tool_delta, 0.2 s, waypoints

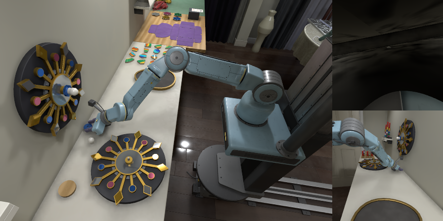R -325 700 549, -87 50 3, -3 0 -100, 38. Base. Camera 1514, 4 73 68, 100 -6 0

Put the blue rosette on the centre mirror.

R500500500500500500462 B500500500
